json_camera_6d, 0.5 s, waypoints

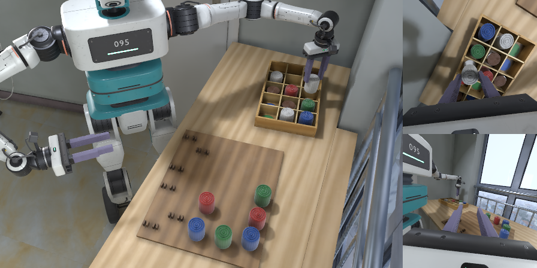R -290 25 1200, 94 -25 23, 34 69 -64, 44. L 460 -232 1598, 0 68 73, -95 22 -20, 53. Base. Camera 1935, 0 -68 -73
{"right": {"position": [-0.290, 0.025, 1.200], "rotation": [0.000, -0.683, -0.731, 0.340, 0.687, -0.642], "gripper": 0.044}, "left": {"position": [0.460, -0.232, 1.598], "rotation": [0.299, 0.697, -0.652, -0.954, 0.219, -0.203], "gripper": 0.053}, "base": [0.000, 0.000, 0.000]}

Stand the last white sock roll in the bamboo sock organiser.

{"right": {"position": [-0.289, 0.026, 1.200], "rotation": [-0.002, -0.683, -0.731, 0.337, 0.688, -0.643], "gripper": 0.044}, "left": {"position": [0.461, -0.206, 1.624], "rotation": [0.300, 0.697, -0.652, -0.954, 0.221, -0.203], "gripper": 0.050}, "base": [0.000, 0.000, 0.000]}
